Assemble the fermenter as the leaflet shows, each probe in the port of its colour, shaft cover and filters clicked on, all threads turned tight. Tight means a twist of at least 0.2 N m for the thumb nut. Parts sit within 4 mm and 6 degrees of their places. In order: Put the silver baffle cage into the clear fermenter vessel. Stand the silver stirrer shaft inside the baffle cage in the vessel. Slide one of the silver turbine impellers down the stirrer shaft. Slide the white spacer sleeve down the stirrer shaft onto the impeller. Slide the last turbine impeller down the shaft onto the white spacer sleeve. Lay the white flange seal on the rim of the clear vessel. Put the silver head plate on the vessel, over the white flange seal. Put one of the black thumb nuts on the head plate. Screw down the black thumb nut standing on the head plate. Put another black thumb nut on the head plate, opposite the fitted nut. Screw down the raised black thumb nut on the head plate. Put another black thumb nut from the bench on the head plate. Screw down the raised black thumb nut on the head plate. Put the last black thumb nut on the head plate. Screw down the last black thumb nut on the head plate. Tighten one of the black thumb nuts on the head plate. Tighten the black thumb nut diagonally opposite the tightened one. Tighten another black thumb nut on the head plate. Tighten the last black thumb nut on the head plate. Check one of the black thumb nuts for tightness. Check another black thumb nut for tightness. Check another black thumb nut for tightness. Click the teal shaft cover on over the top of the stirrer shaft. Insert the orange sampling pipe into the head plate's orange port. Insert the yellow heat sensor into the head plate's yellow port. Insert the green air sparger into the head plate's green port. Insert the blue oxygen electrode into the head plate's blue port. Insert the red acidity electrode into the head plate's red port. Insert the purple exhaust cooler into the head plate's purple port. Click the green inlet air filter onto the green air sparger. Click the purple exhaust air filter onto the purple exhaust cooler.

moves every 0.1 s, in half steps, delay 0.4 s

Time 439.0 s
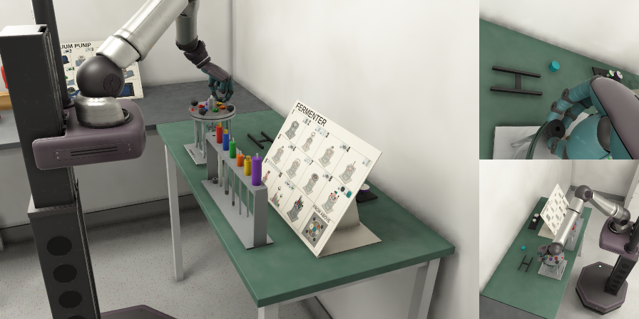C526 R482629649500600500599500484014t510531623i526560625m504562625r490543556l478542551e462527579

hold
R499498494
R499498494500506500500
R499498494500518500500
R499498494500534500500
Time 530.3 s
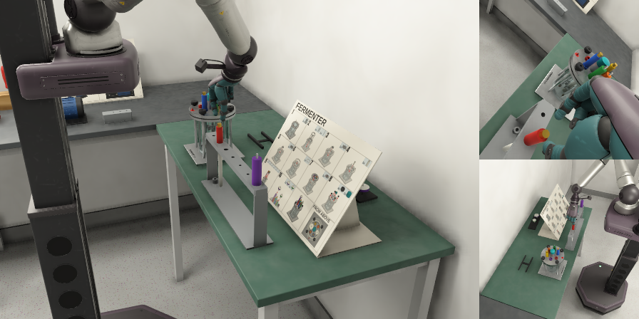C526 R485613560500600500455500589018t515524624i515570626m506543574r490540566l479539560e476504476

R497522500t500504500i500494500m500500501
Rt500503500i500495500
Rt500503500i500494500
Rt500499500i500497500
Rt500505499i501494498m500500499l500500499
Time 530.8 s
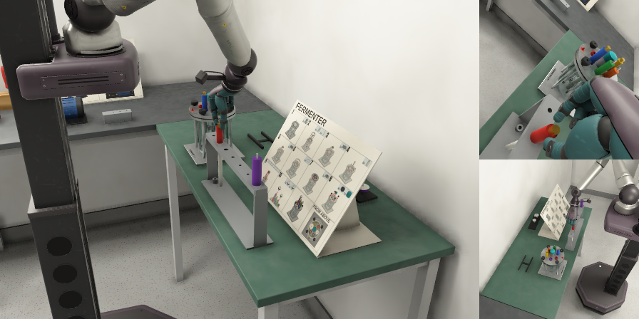C526 R485621561500600501455500589011t515528624i515565626m506543574r490540566l479539560e479509476

Rt501511497i502489496m500500497r500500497l500500497
Rt501515496i502486495l501500497
Ri502487495m500500497
R498496499t501515495m500500497r500500497l501501498
R498474499i502487495m500500497l501500498
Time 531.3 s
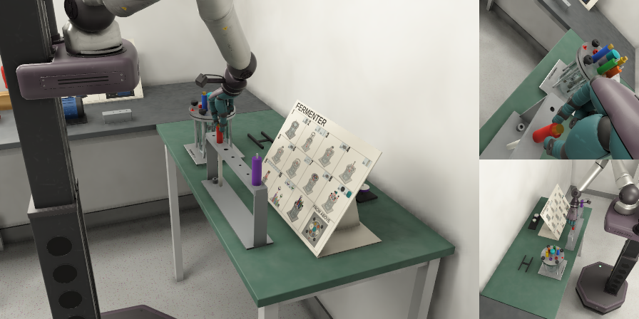C526 R485622561500600500455500589007t515530624i515560626m506543574r490540566l479539560e479510476

R498446499m500500497r500500497l500500498
R497408500t501514496i502486495m500500497r499500497l500500498
R497378500
R497358500m500500497r500501498l500501498
R497350500
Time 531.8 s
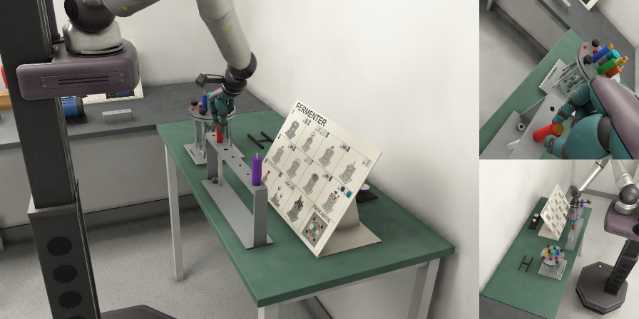C526 R485622560500600501455500589005t515532624i516560625m506544570r491540561l479540555e479510476

R496346502m500500497r500501498l500501498
R494346508500502500500e423418493
R489354530499510502500e431422508
R481370557499520502500m500501499r500502499l500501499e446422528
R473396592499532502500
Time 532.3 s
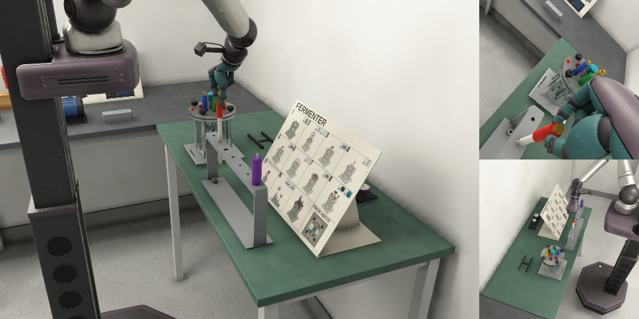C526 R485599560501600501455500589005t515531624i516560625m507544566r490541558l479540553e469495474

R466422620500540500500
R462442637500546500500
R461450644502548501500
R460454646503550500500
R459454648503550500500
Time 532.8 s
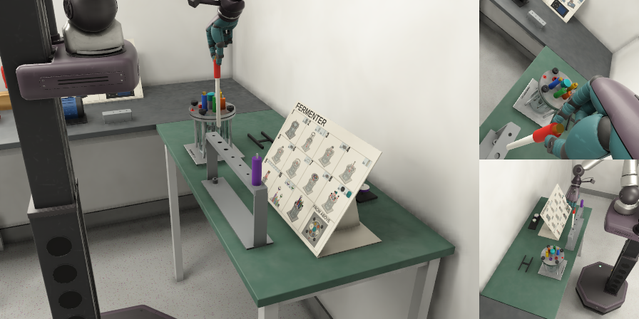C526 R483573567501600500462500593006t515531624i516560625m507545563r490542556l478542551e457478477

R460456646501550498500
R461456644501550498500
R465462634501546498500
R466470623504542498500e440464624
R471482608504538498500e454480607
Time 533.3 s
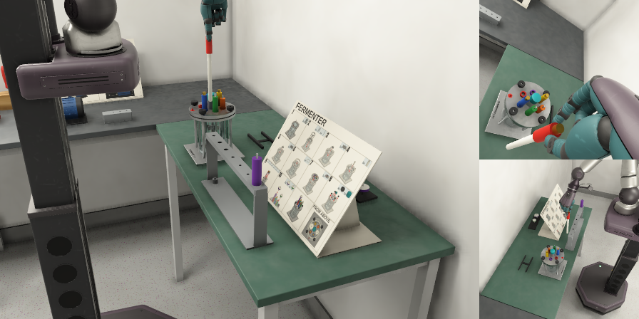C526 R476562594500600499493501600006t515531624i516560625m507545563r490543556l478542551e453462499

R475506593504532498500e471492601
R478528580501528498500e480500603
R480550572501526498500e486508608
R483576556501520498500e486514615
R488598537501514498500
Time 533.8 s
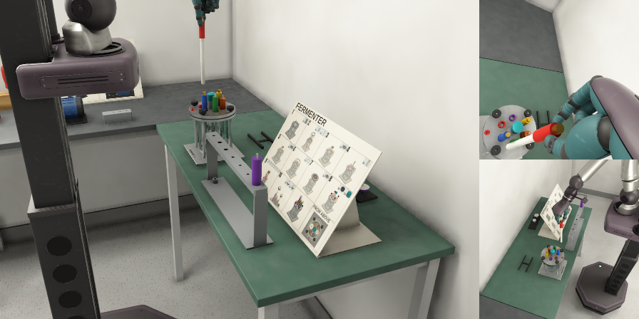C526 R469557620500600499523501597006t515531624i516560625m507545563r490543556l478542551e442452526

R492596516
R496578505
R497548497
R498524496
R498508496501500498500
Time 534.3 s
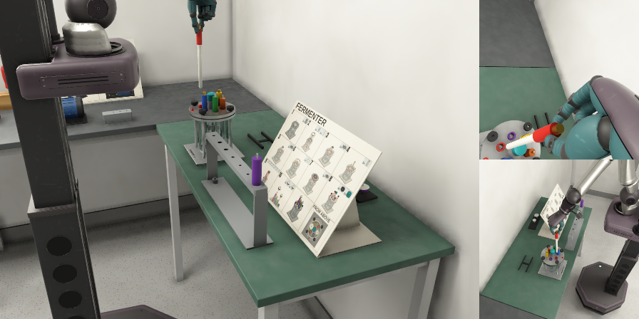C526 R466567634500600499538501592006t515531624i516560625m507545563r490543556l478542551e439453547

hold
hold
hold
R498510496
R499520494
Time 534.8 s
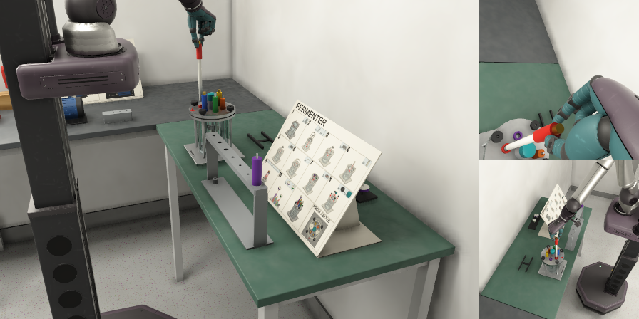C526 R465578635500600500539500592006t515531624i516560625m507545563r490543556l478542551e437456558

R499528492
R499530494501500498500
R499536494
R498544496
R500564497
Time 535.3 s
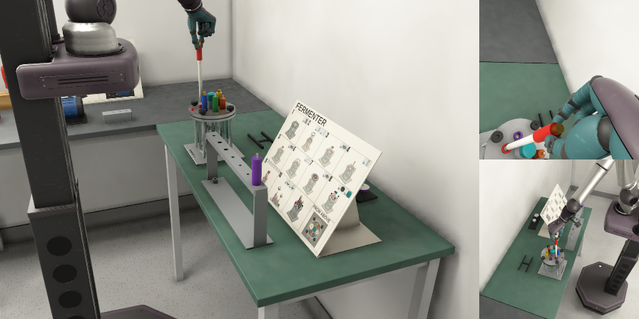C526 R466579635500600500539500592006t515531624i516560625m507545563r490543556l478542551e436457560

R500582497
R500598497
R500604497
R498606496
R498604496
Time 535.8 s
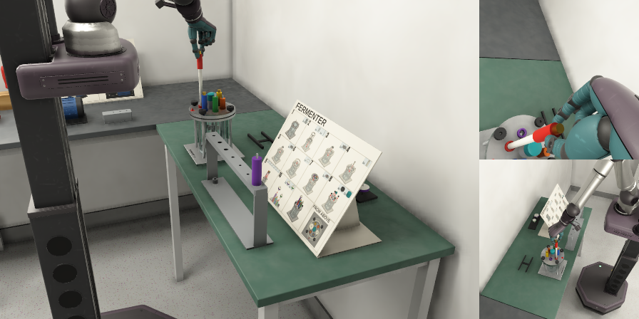C526 R466587635501600500539500592006t515531624i516560625m507545563r490543556l478542551e435460568

R498590496
R498572496e499564558
R498552496e498548543
R498538496e497538532
R498524496e499524520
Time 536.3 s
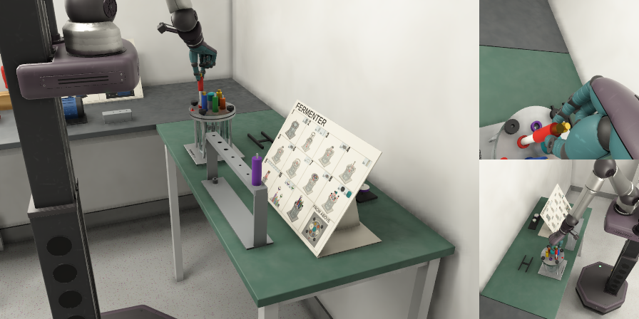C526 R466607635501600500539500592006t515531624i516560625m507545563r490543556l478542551e435473586

Re498514512
hold
hold
hold
Rt501507498i501493498
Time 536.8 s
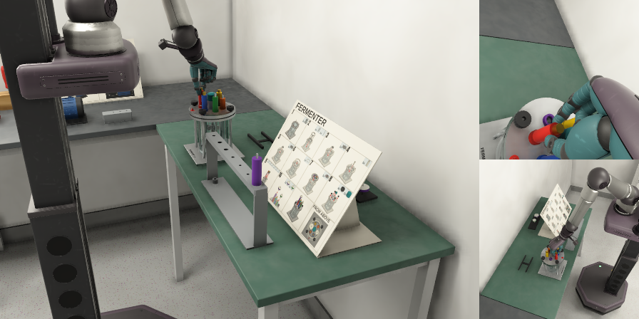C526 R466618635501600500539499592006t515531624i516560625m507545563r490543556l478542551e436483594

Rt501500500i500499500
Rt500498500i500502500
Rt500496500i500504500
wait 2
Ri500503500m500499505r500498503l500499501
Rm500499504r500498506l501498505
Rm500498505r500498506l500498504
Rm500500506r500499503l501499506
R498486499r500500502l500499504
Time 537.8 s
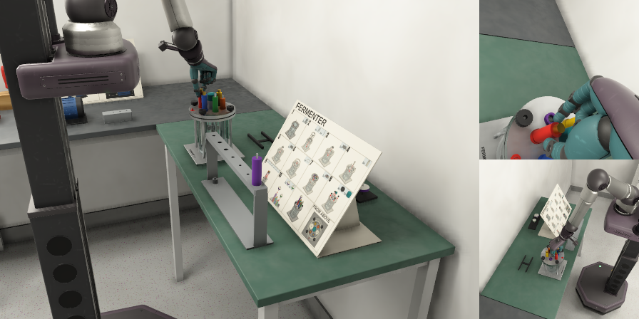C526 R466619635501600500539499592012t515527624i516564625m507545563r490543556l478542551e436483595

R498466499m499501504r500500502l501499504
R500450497l500500502
R500446497m500500502r500500502
R500456497r500500502
R498472499m500500501
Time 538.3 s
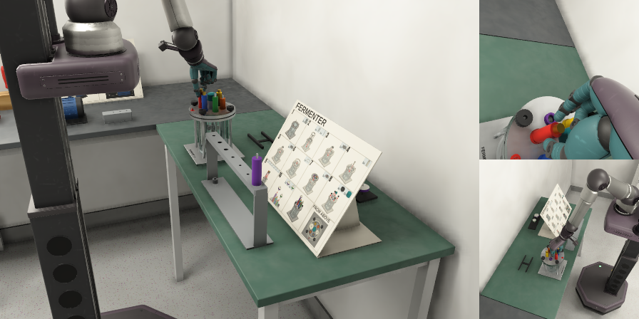C526 R466619635501600500539499592013t515527624i516567625m507543571r491540562l479539557e435483595

hold
hold
hold
R498498496
hold
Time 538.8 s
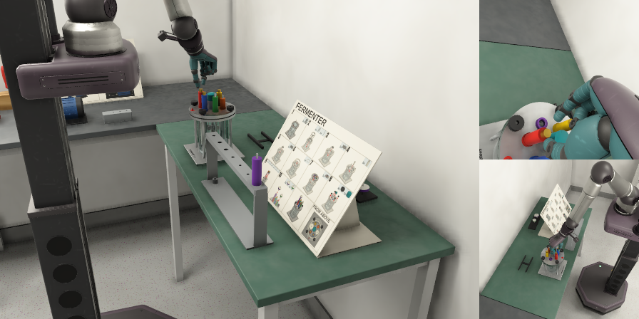C526 R466611635501600500539499592013t515527624i516567625m506543574r491540565l479539559e435476589

hold
hold
R499498494
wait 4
R503480487t500494500i500505500
R511464470
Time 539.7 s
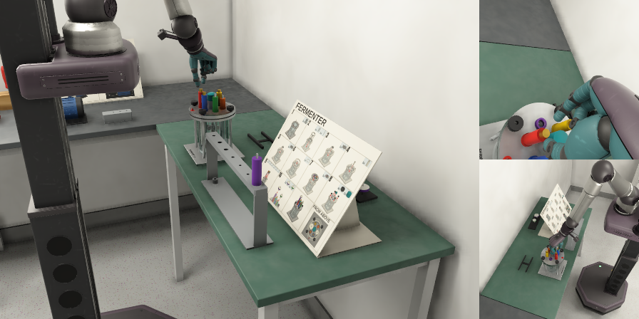C526 R466610634501600500539499592013t515527624i516567625m506543574r491540566l479539559e435475588

R528462438i499504500
R546472406i499502500
R561486379e562478440
R565492367e568484437
R567496361e570488433
R566496360e570492431
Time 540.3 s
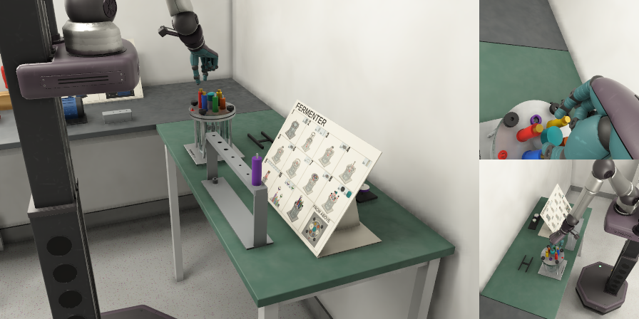C526 R467606631501600500539499592021t515522624i516571625m506543574r491540566l479539559e437472584

R567496358e568494429
R566496357500500503500e564496428
R563496355
R558498354
R554498353
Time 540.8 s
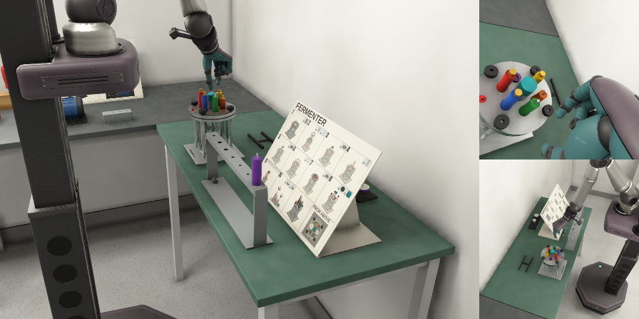C526 R480604607501600500539499592022t515521624i515572625m506543574r491540566l479539559e449468572

R549498352
R546496349
R542496348
R536496346e543516442
R533498346
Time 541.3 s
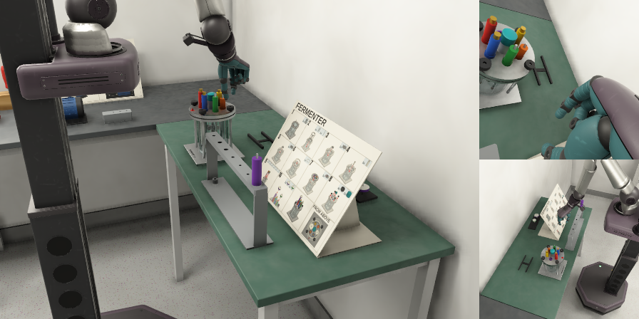C526 R493604580500600501539499592022t515521624i515572625m506543574r491540566l479539559e461468558

R528498347
R523498346
R519498345
R517496343
R517496343
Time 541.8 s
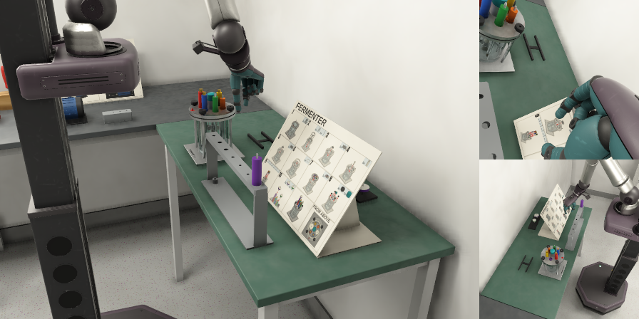C526 R502603551500600501539499592022t515521624i515572625m506543574r491540566l479539559e470471546

R516498345
R514502351
R514508364
R509520398
R505532437
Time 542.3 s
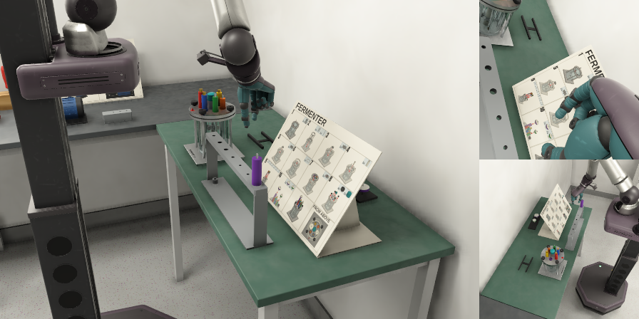C526 R507603521500600501539499592022t515521624i515572625m506543574r491540566l479539559e478476532

R500528472
R499518489
hold
hold
hold
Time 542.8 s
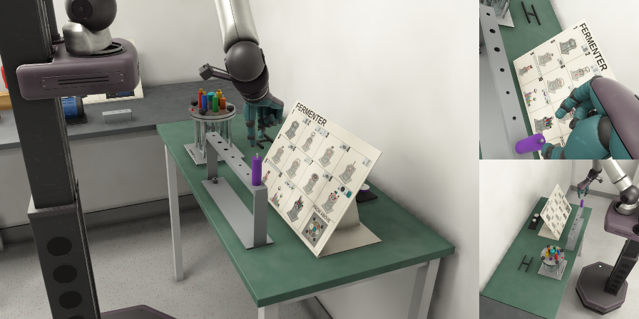C526 R510605497500600501539499592022t515521624i515572625m506543574r491540566l479539559e484484520

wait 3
R497498503
hold
hold
R496500502
hold
hold
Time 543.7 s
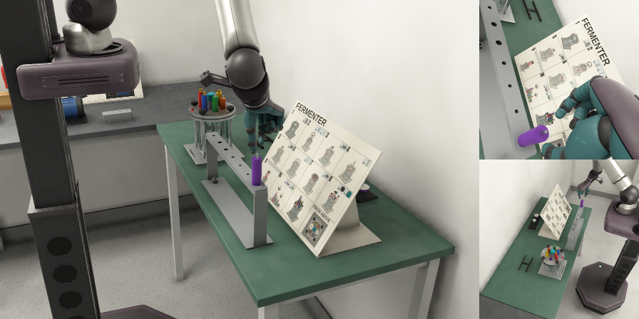C526 R510608496500600500539500592022t515521624i515572625m506543574r491540566l479539559e485486518

hold
R497512500
R496526502
R496538502499500502500
R497542500t500505500i500495500
R497540500
R497534500i500494500
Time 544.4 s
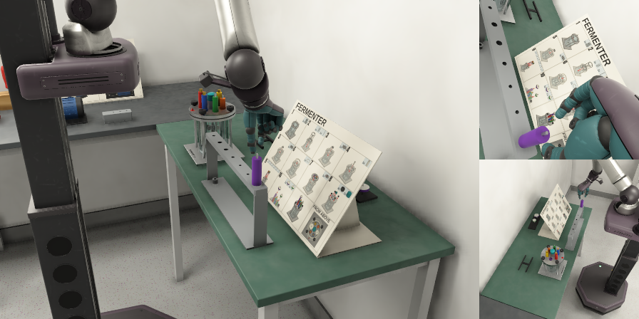C526 R510609496500600500539500592022t515521624i515572625m506543574r491540566l479539559e485486518

R497522500t500503500i500494500
Rt500503501i500494500
R499504502i501494500
Rt500504500i500499500
Rt500504498i501495498
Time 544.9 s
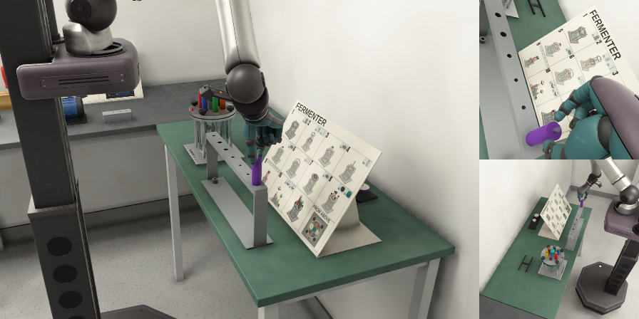C526 R510616497499600500539501592014t515526624i515567626m506543574r491540566l479539559e488492517

Rt500509497i501490497m500500497r499500498l500500498
Rt501512496i502486495r500500497l501500497
Ri502487496m500500497
R497494500t501513497i502487496m500500497r500500497l501501497
R497474500m500500497r500500497
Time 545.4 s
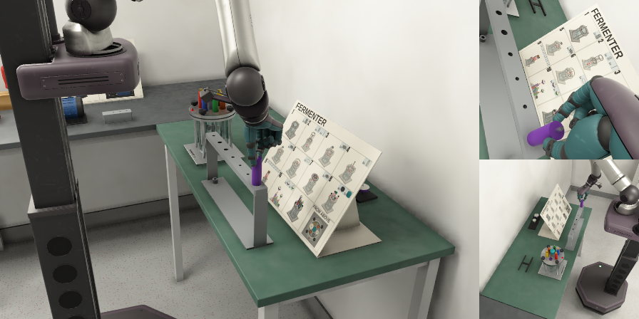C526 R510617497499600500539501592011t515528624i516563625m506543574r491540566l479539559e489493516

R497448500t501514496m500500497l500500498
R495414509m500500497r500500497l500500498
R491392524500498500500i502486496m500500497l500500498
R483396558500494500500m500500497r500501497l500501498
R474416595500490500500
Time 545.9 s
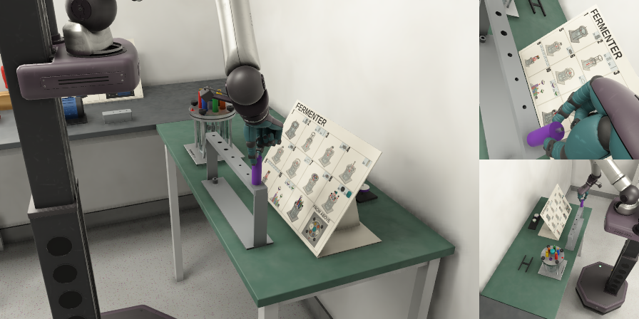C526 R510616497499600500539501592010t515528624i516562625m506544569r490540561l479540555e489492517

R466444623500486500500t502514496m500501497l500501498
R462466637500486500500r499501499
R460478643500484500500
R459482645502484501500
R457484646502484501500r500502499
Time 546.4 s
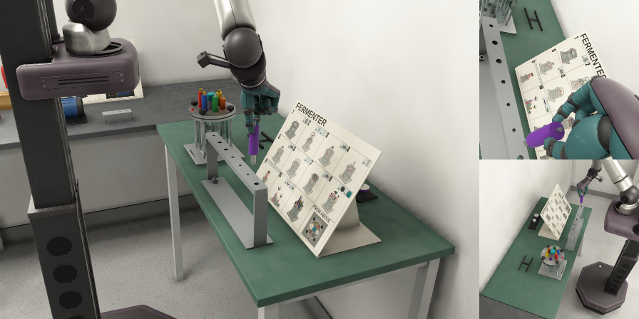C526 R507598506500600499536501593009t515529624i516562626m506544565r491541557l479541552e480478525

R459484648502484501500
R459484648500486500500
R459484648500486500500
R459484645501484498500
R459486645501484498500
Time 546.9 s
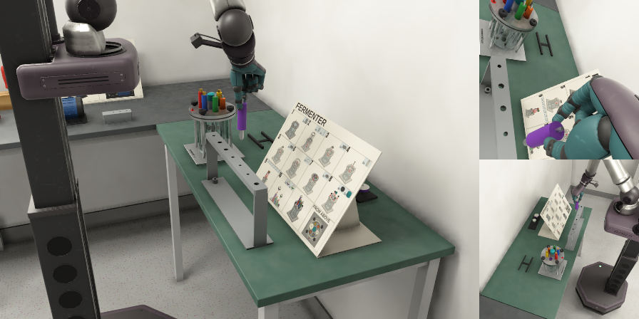C526 R500594534499600500527501596010t515529624i516562626m506545563r490542556l478541551e469468539

R459486645501484498500
R459484645500486500500
R459484645502486501500
R459484645502486501500
R459484645503484500500
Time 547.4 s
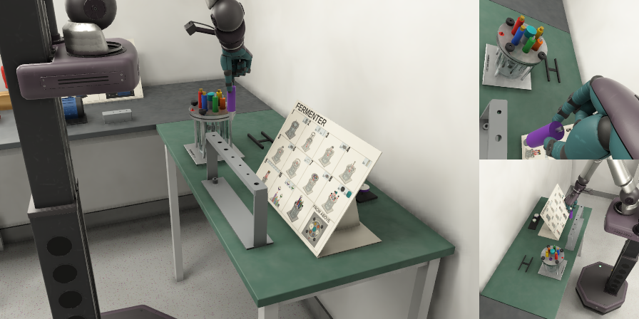C526 R493592562500600499517501599010t515529624i516562626m506545563r490543556l478541551e457462549

R459484645501484498500
R459484645501484498500
R459484645500484500500
R459484645500484500500
R461484644501486498500
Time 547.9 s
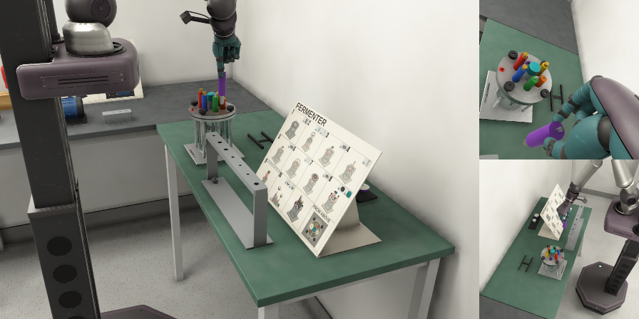C526 R485589591499600499507501600010t515529624i516562626m506545563r490543556l478541551e448459556

R460490643503486500500
R461500639503486500500
R465522619502488501500
R472542596501490498500t503514496
R479562566
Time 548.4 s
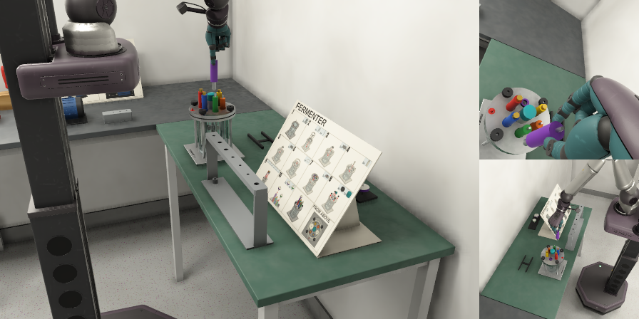C526 R478587619500600499496501600010t515529624i516562626m506545563r490543556l478541551e442461565

R487572541501496498500
R493570521
R496560507
R497540500
hold
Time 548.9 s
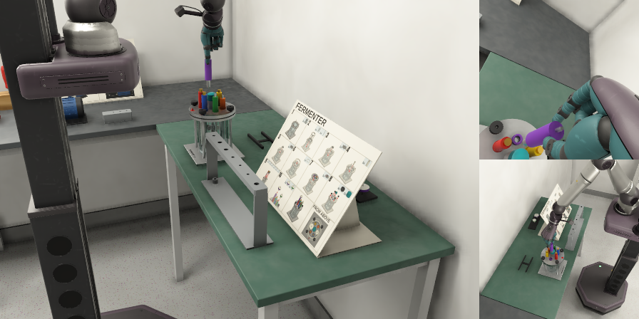C526 R472593640500600499489501599010t517529624i516562626m506545563r490543556l478541551e443468576

hold
hold
hold
Rt500513496
hold
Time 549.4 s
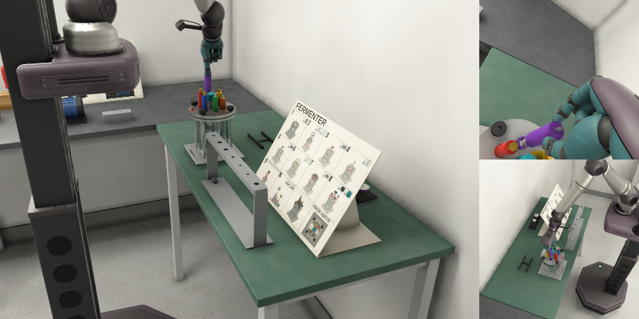C526 R471603642500600499488501599010t517529624i516562626m506545563r490543556l478541551e448475582

hold
hold
R499498494
hold
hold
hold
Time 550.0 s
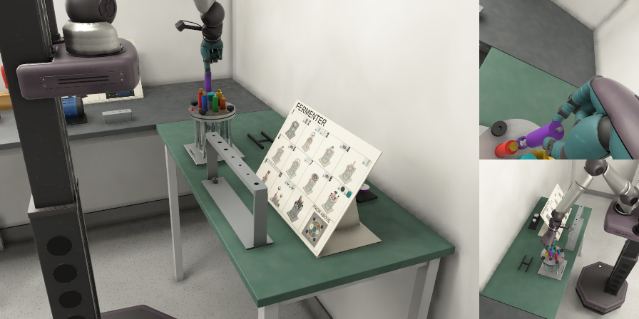C526 R471603642500600499488501599010t516529624i516562626m506545563r490543556l478541551e448475582

hold
R498508496506498499500
R498520496508498499500
R498528496508500499500
R497530497
R498532499
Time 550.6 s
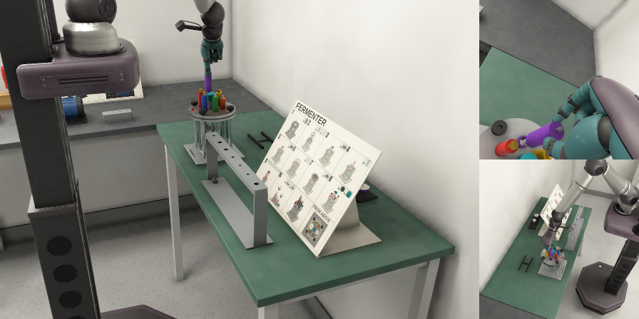C526 R471603642500600500488500599010t516529624i516562626m506545563r490543556l478541551e448475582

R497536497
R498534499
R498532496
R500520497
hold
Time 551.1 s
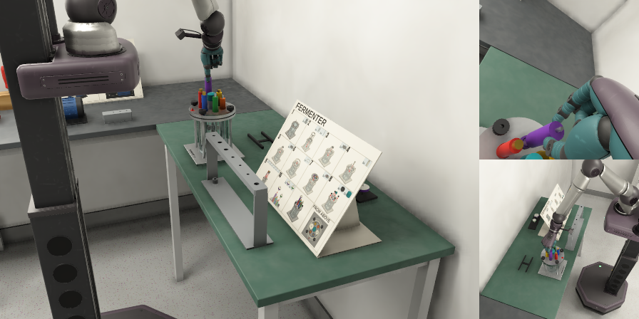C526 R471609642500600503488497599010t516529624i516562626m506545563r490543556l478541551e452479583

hold
hold
hold
R497500497t501509498i501491497
Rt500502500i500498500
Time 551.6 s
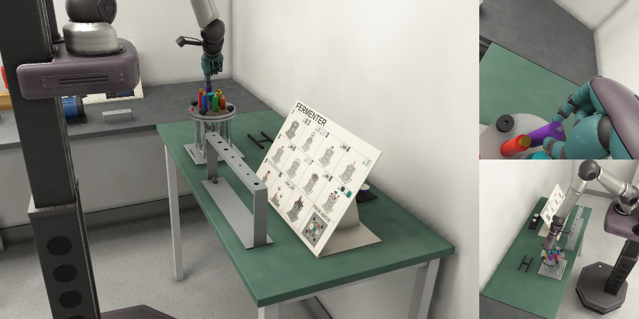C526 R472614642500600503488497599010t516529624i516562626m506545563r490543556l478541551e454483585

R497498497t500498500i500502500
Rt500497500i500503500
Rt500495500i500507500m500500501r500499501l500500501
Rt499495500i499506499m500499505r500498504l500499503
Rt499499500m500500506
Ri499501500m500500506r500499507l501498506
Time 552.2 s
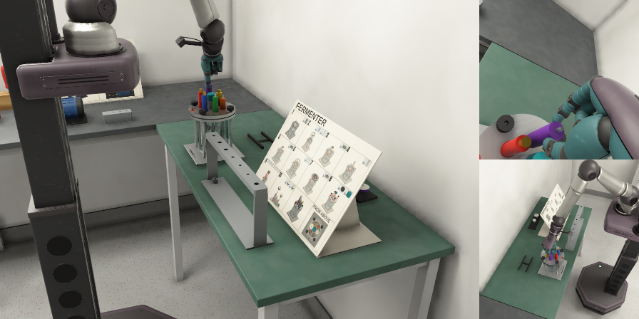C526 R471614642500600504488496599013t516527624i516564626m506545563r490543556l478541551e454483585

Rm500500506r500499505l500500504
Ri500499500m500499504r500500504l500500503
R500492497m500499503r500500502l500500502
R500474497m500500502r500500502
R500456497
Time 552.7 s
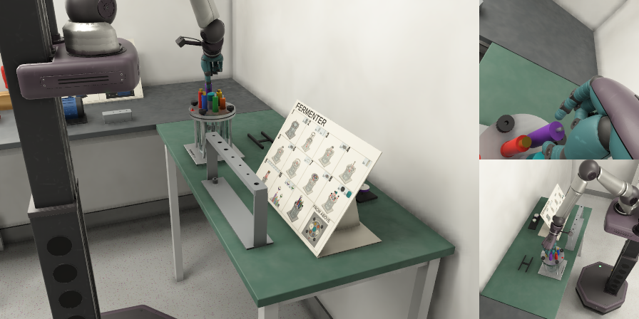C526 R471614642500600504488497599019t515524624i515570626m506544569r490541562l479539556e454483585

R498446496l501500501
R498452496
R498466496
hold
hold
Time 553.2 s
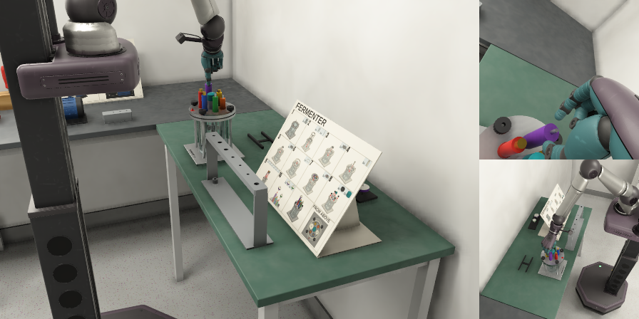C526 R472610642500600504488496599018t515524624i515569625m506543574r490540566l478539559e453481584

hold
R497498497
hold
R497496497
R497484497
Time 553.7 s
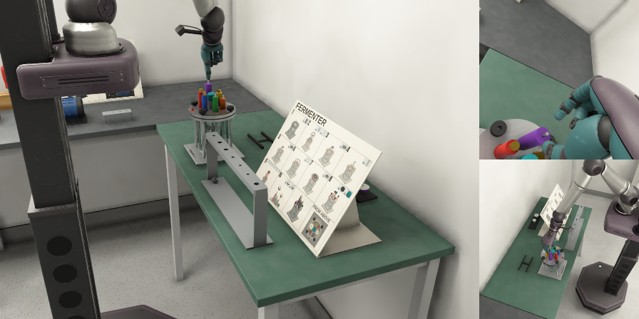C526 R472605642500600503488497599018t515524624i515569625m506544574r490540566l479540559e451477581

R500474497
R500468497
R500472497
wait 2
R498496496
hold
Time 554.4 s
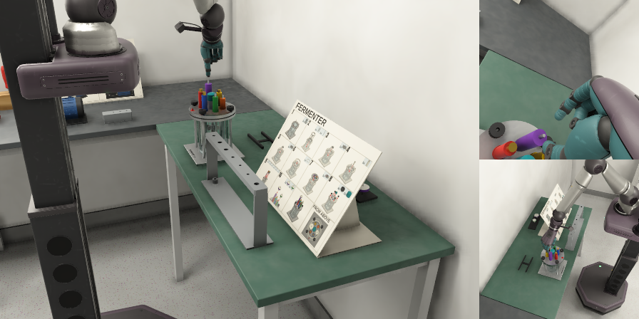C526 R471602642500600504488496599018t515524624i515569625m506544574r490540566l479540559e450475580

hold
B502499500
B509494500
R500498497 B522486500
B535478501
B545473501
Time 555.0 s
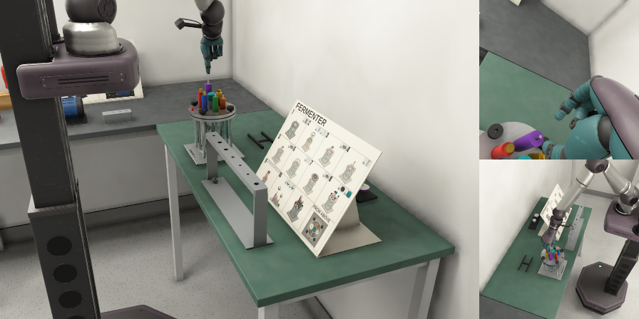C526 R471600642500600504488497599018t515524624i515569625m506544574r490540566l479540559e449473579

B548470501
B546471501
B539476502
B529483501
B515491501
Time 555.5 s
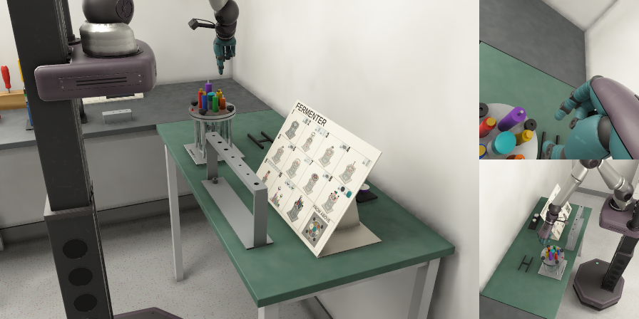C526 R486600638500600504488496599018t515524624i515569625m506544574r490540566l479540559e464473575

hold
hold
hold
hold
hold
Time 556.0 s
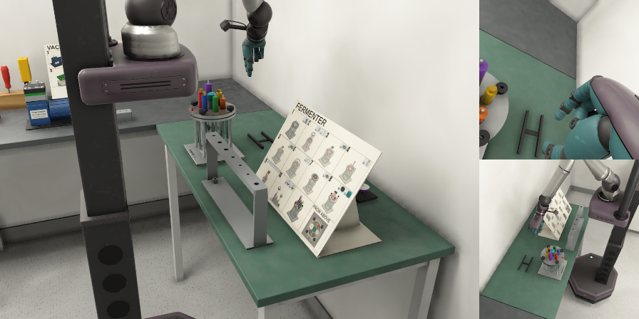C526 R507600633500600504488496599018t515524624i515569625m506544574r490540566l479540559e484473570

hold
hold
hold
R498500496
R500506497e502508501
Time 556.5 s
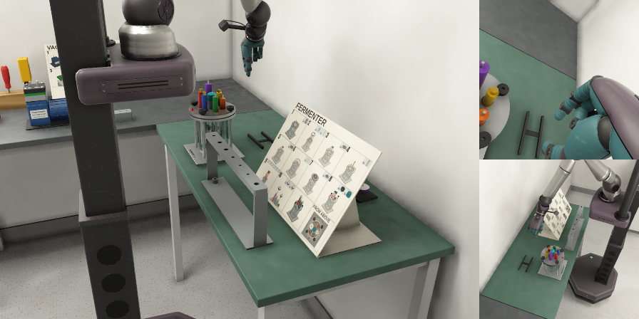C526 R506600633500600503488497599018t515524624i515569625m506544574r490540566l479540559e484473570

R500516497e502520501
R500530497e499534502
R498546496e500548503
R498560496e503560505
R497566497e506564505
